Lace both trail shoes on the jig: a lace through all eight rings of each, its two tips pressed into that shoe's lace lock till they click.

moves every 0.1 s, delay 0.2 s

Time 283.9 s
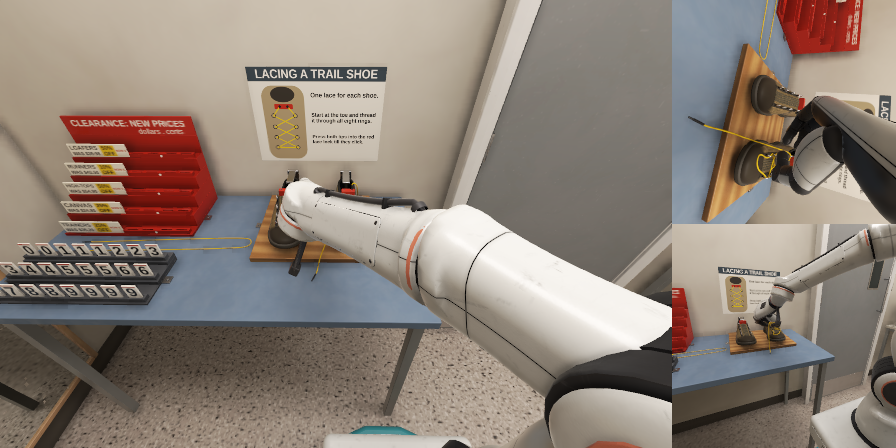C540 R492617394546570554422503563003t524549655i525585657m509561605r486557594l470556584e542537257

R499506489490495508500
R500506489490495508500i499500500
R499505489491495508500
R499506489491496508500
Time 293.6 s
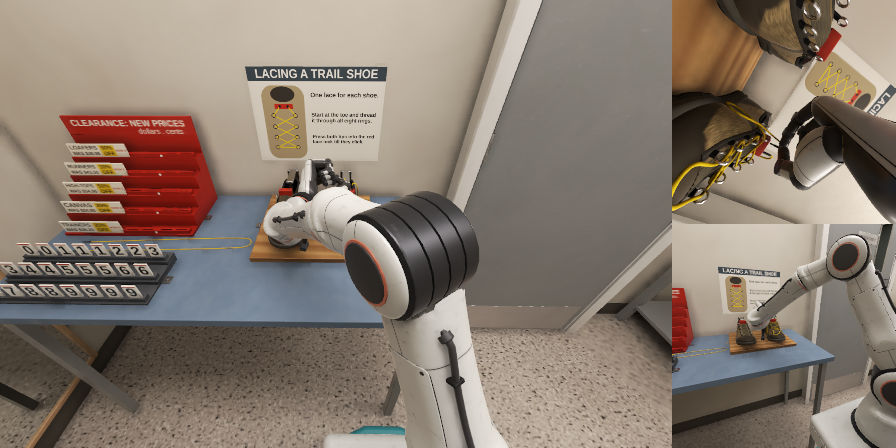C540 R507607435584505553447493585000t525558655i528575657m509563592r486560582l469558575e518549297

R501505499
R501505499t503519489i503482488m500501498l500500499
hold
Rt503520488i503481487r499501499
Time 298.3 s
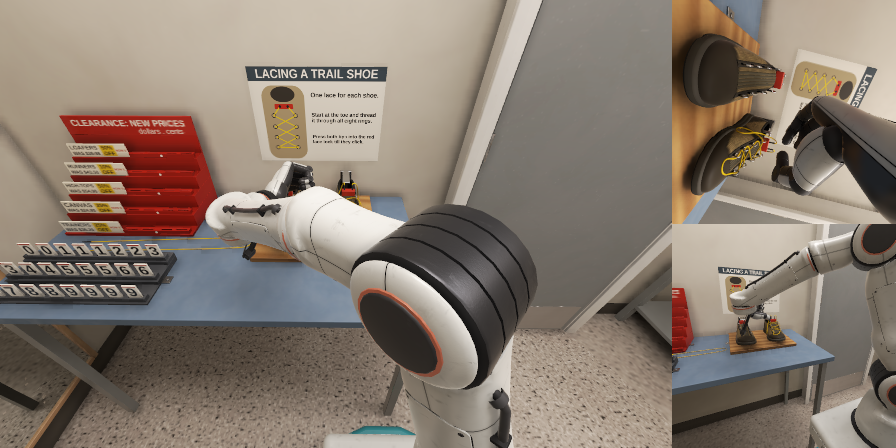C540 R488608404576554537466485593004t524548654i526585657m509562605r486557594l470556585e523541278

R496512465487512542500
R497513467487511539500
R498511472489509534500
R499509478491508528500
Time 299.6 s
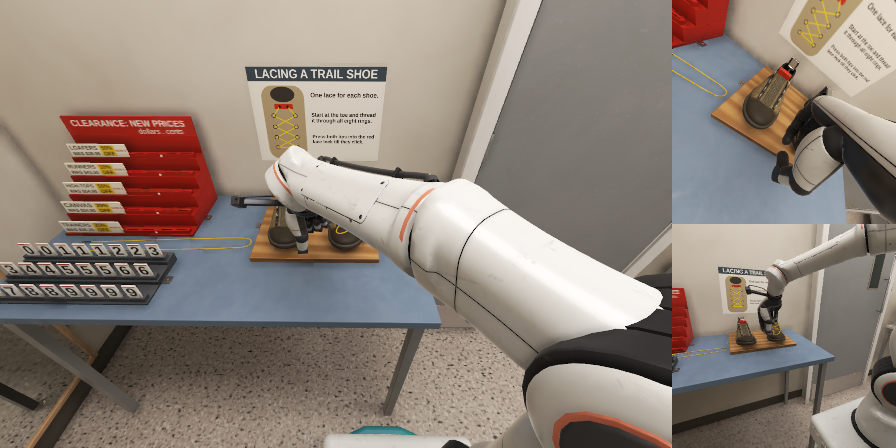C540 R480620379500600500501500600004t524548654i526585657m509562605r486557594l470556585e539537260

B503526500
B503539500
B505550500
B506555500
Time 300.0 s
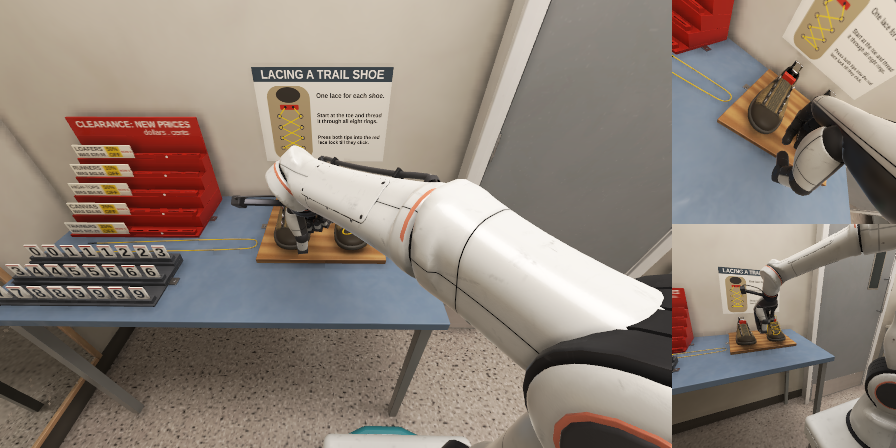C540 R480620379499600500501500600004t524548654i526585657m509562605r486557594l470556585e539537260

B506559500
B505557501
B505550501
B504542500
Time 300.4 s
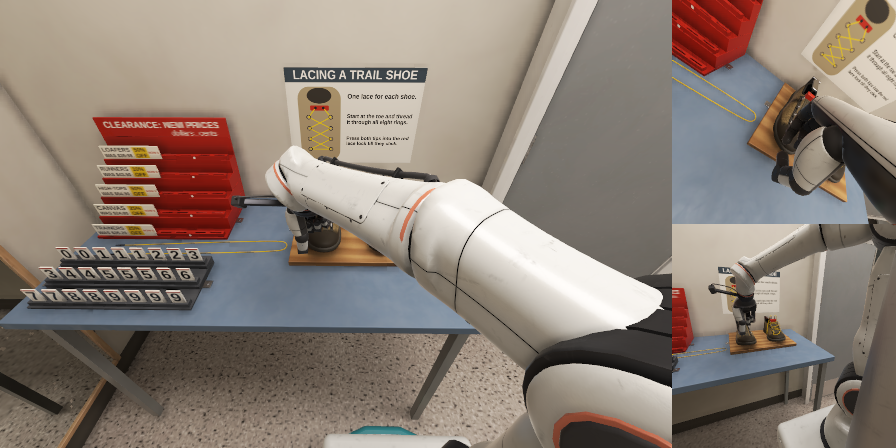C540 R480620379500600500501500600004t524548654i526585657m509562605r486557594l470556585e540537260

B503529500
R502499499 B502515500
hold
hold
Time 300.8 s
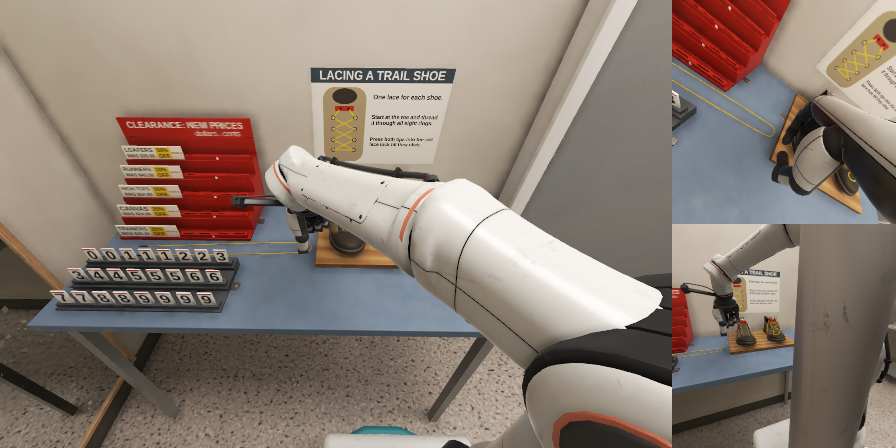C540 R481620379500600500501500600004t524548654i526585657m509562605r486557594l470556585e540537260

hold
hold
R497510509500499500500
R495521519
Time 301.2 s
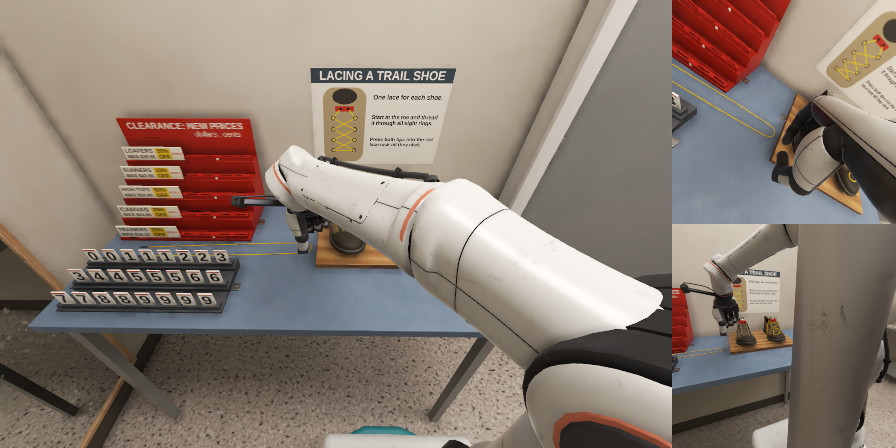C540 R480620379500600500501500600004t524548654i526585657m509562605r486557594l470556585e539537260

R492531527500498500500
R491534529
R493536527501498501500
R496535523
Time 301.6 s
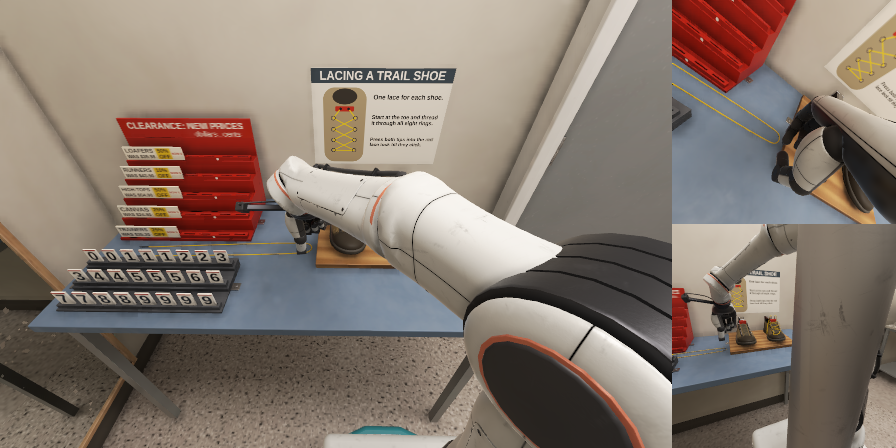C540 R477632389501600499498501600004t524548654i526585657m509562605r486557594l470556585e533538272

R499528516
R500521511
R501511505
R501503501501500500500
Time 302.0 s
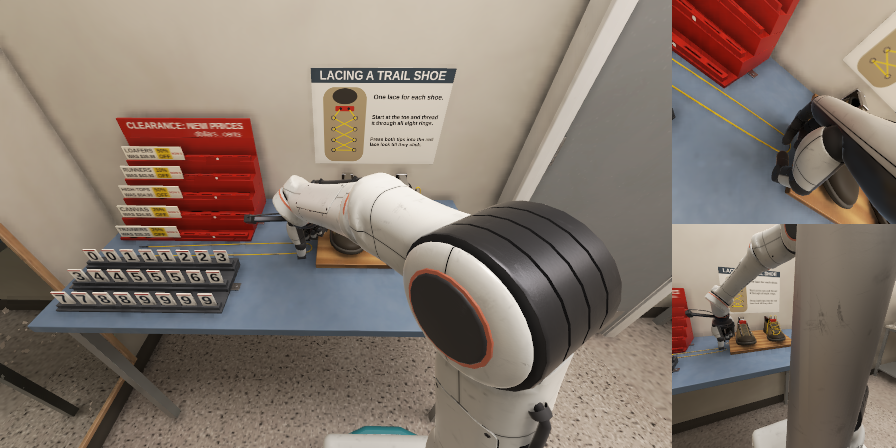C540 R475645397500600499497501600004t524548654i526585657m509562605r486557594l470556585e528541282

hold
hold
hold
R502502499
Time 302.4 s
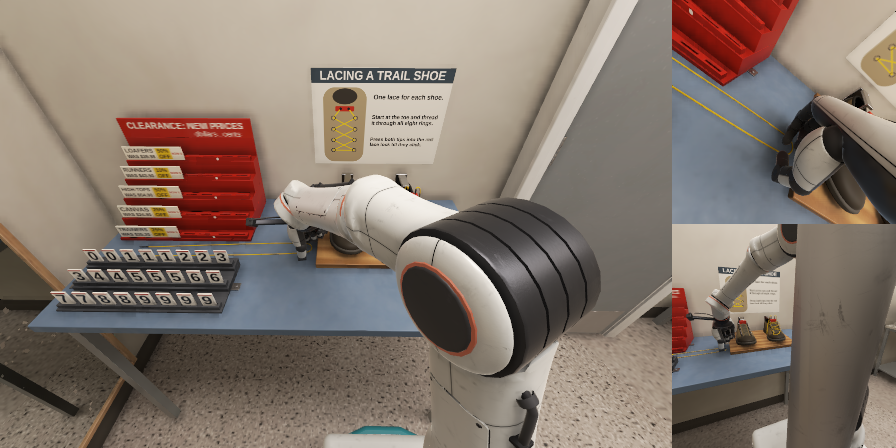C540 R475646398500600500497500600004t524548654i526585657m509562605r486557594l470556585e528541282

R503505499
R502507499
R501506499
R501505499
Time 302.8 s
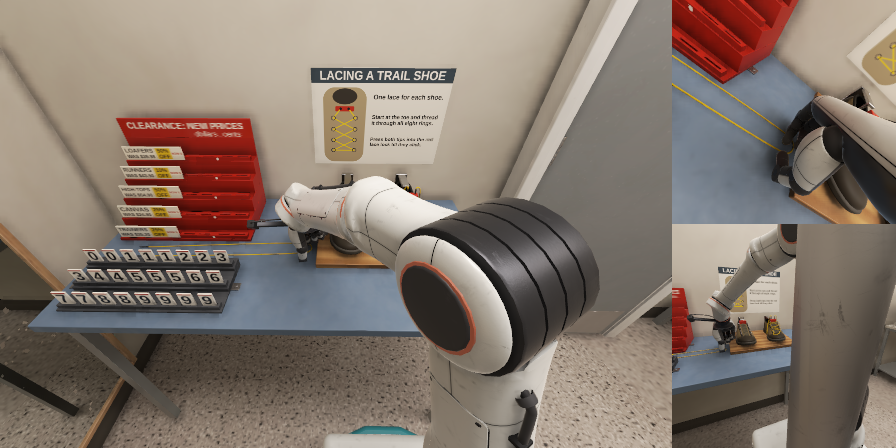C540 R476648398500600500497500600004t524548654i526585657m509562605r486557594l470556585e527541283

R501504499
hold
hold
R501503498i499500502
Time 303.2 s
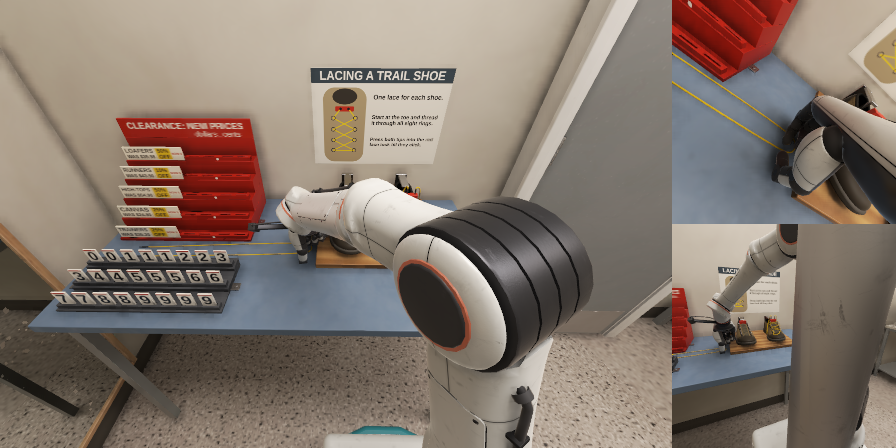C540 R475649398500600501497499600003t524548654i525584656m509561605r486557594l470556585e527541283

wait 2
Rt500505500i500496501
R501502498
R501499498i500496501
R501495498t500503500i500496501
R501492497t500503500i501496500
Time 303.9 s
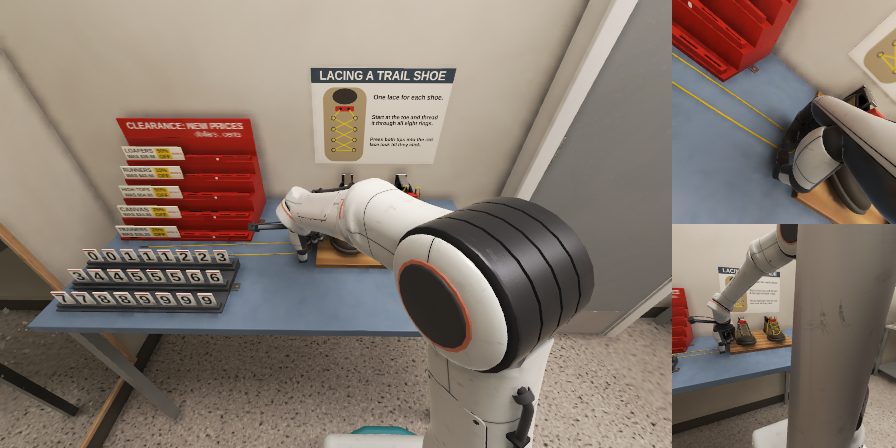C540 R475649398500600500497500600000t524553654i526581656m509561605r486557594l470556585e527541283

R501491496t500503500i501495500
R501493497t500504500i501495500
Rt500504500
Rt500502499i500497498r500500499
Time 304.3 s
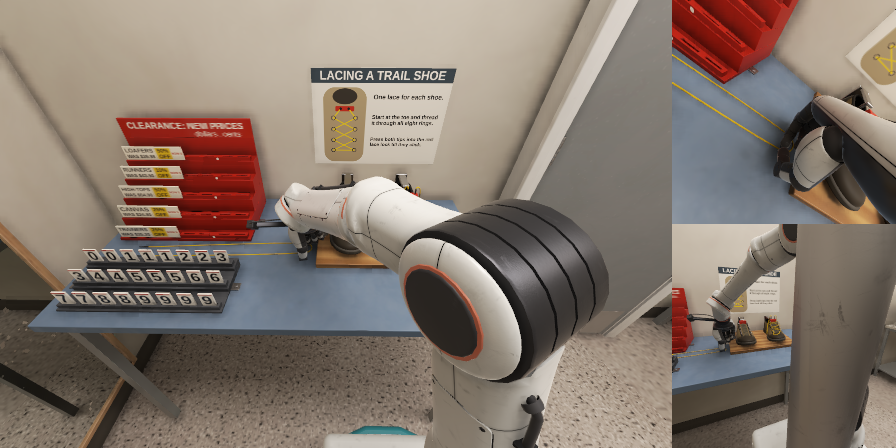C540 R476646397500600500497500600000t524556655i527576657m509561605r486557594l470556585e528541281

Rt501505497i501493496m500500495r500500496l501500496
R501499497500499500500t500502498i500496498
R501499486500494500500t500502499i500497499m500500495r500500496l501500496
R501498474500488501500m500500496r500500496l500500497
R502498467500485501500t500502499i500498499m500501496r500501497l500501497
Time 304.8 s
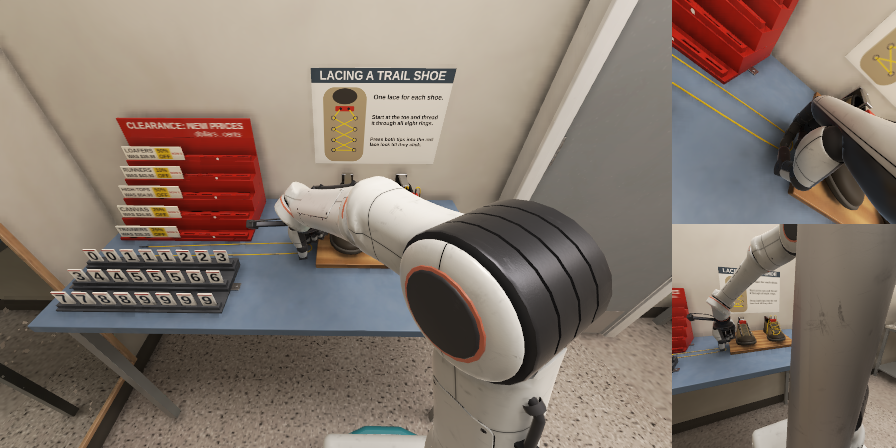C540 R476646396500600500495500600000t524557654i527574657m509562600r486557590l470556581e529540279

R504498464500483501500t500501499
R507499467500483501500i500499499m500500499r499502499l500501499
R510499473499483501500
R514499479498484500500
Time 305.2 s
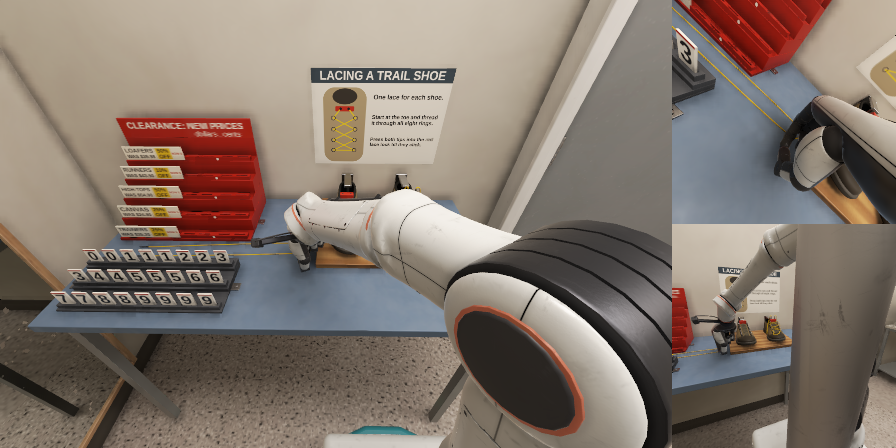C540 R476646382500600501472499596000t524556654i527574657m509563596r486557587l470557578e536537267

R517499484499485500500
R518499487499486501500
R519499490499486501500
R521499491499485501500
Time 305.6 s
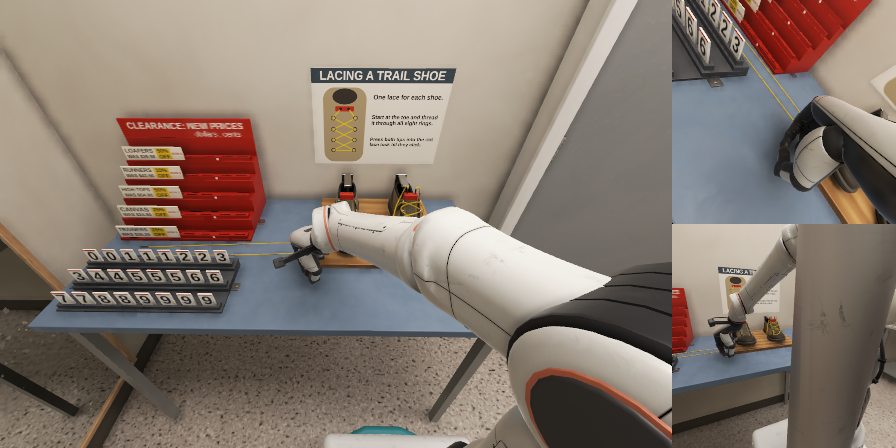C540 R483646373501600501450500587000t524556654i527574657m509562596r486558586l469557578e540537260

R522499492499486501500
R524500492499485501500
R528500491499483500500
R533499490499481500500
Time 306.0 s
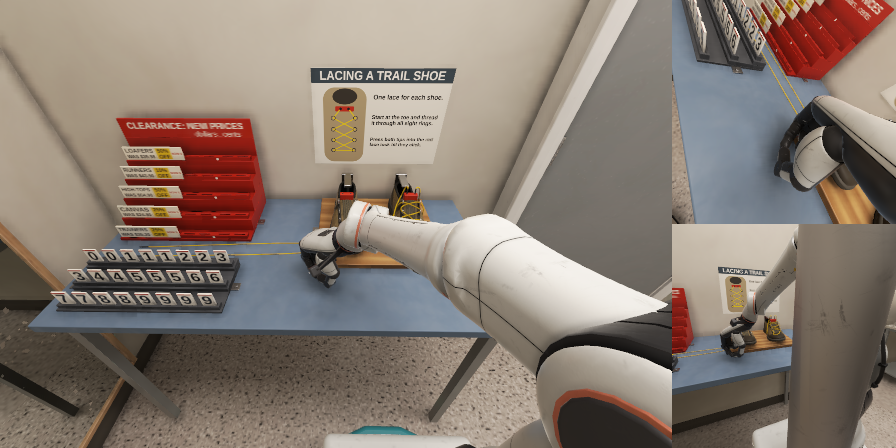C540 R492646369500600501432500574000t524556654i527574657m509562596r486558586l469557578e540537258

R538498489499482501500i501498499
R545499490499484500500
R549500491499489500500
R550501493498494500500
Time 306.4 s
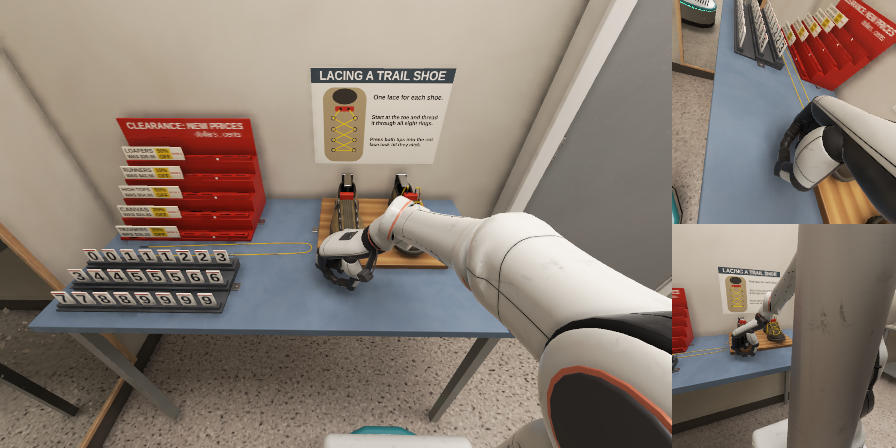C540 R507646365499600502415499552000t524556654i527574657m509562596r486558586l469557578e540537258

R552501493498497499500
R553501494498498498500
R552500494498498499500
R553500494498498499500
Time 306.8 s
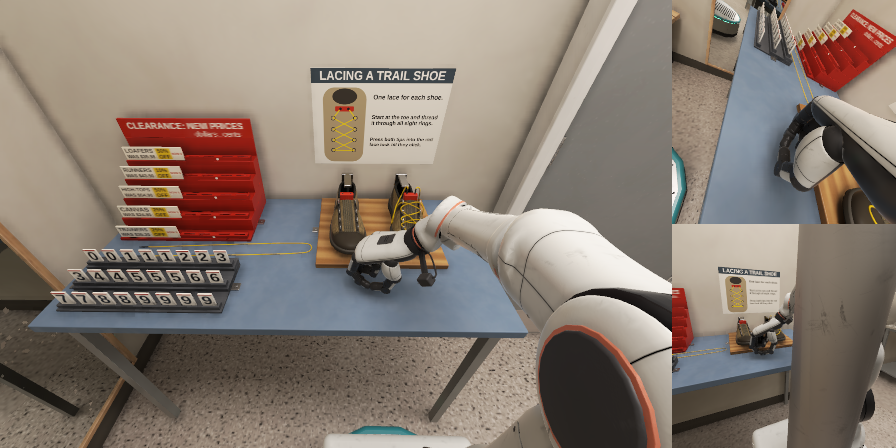C540 R529646362499600502410498544000t524556654i527574657m509562596r486558586l469557578e541537261

R552501494498498498500
R552500494498498498500
R552500494
R553501494498498499500
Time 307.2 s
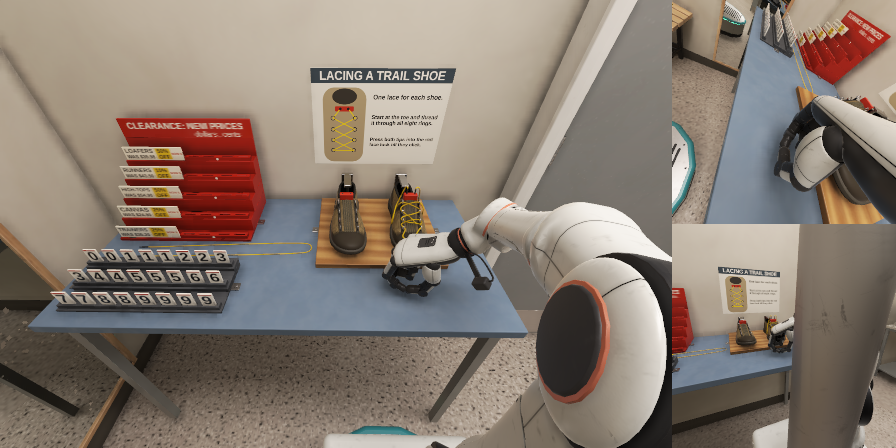C540 R551646359499600502409498541000t524556654i527574657m509562596r486558586l469557578e544537267

R551501494
R552501494499498498500
R547502495
R541504495
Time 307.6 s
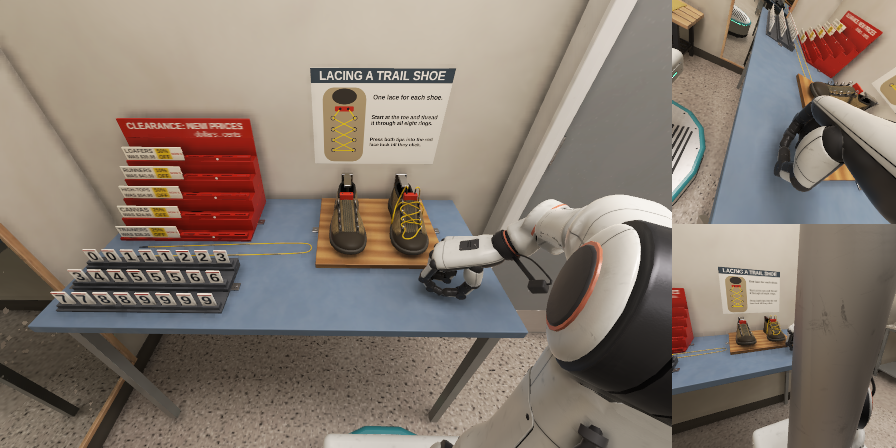C540 R574646357498600501408498539000t524556654i527574657m509562596r486558586l469557578e552539274

R533505496
R527506497
R516504499i500499499
R505501499
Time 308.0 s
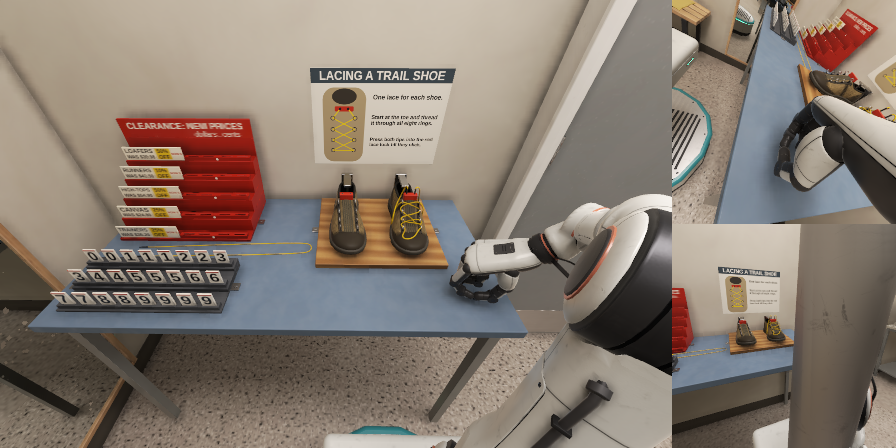C540 R590647355499600501408499538000t524556654i527574657m509562596r486558586l469557578e560542279

hold
hold
hold
hold
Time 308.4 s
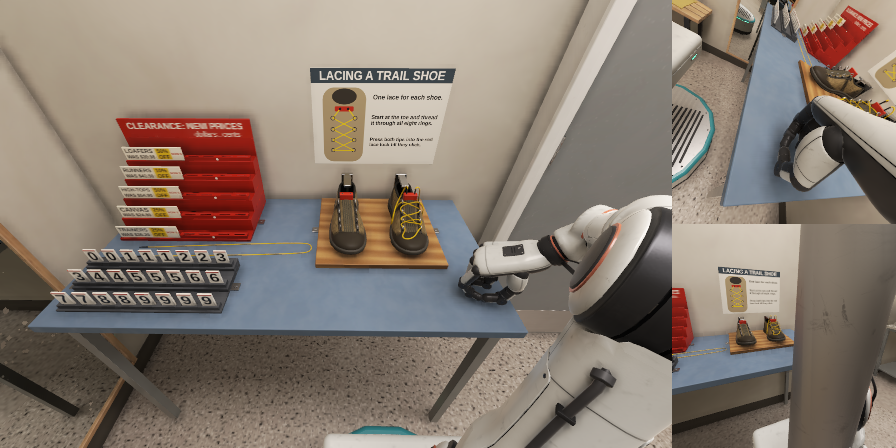C540 R593648355500600500408500538000t524557654i527575656m509562596r486558586l469557578e560542280

R499500500
R498500500
hold
hold
Ri500498499
